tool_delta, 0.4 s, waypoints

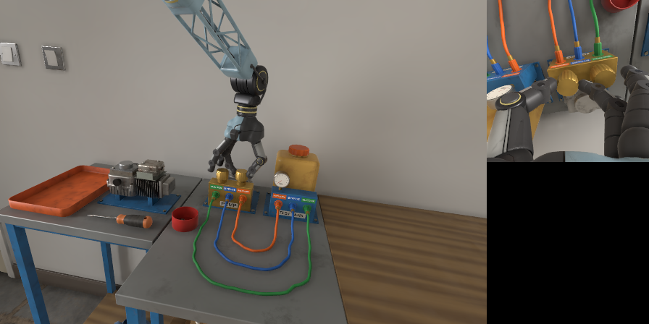R 20 314 758, 0 100 0, -92 0 39, 32, tips 0 -29 175, 30 94 176, 0 26 178, -30 94 176. Camera 457, 3 35 94, 100 -8 0

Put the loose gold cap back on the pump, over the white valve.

R499503498500500587485t500525491i500500500m500463482r500500500
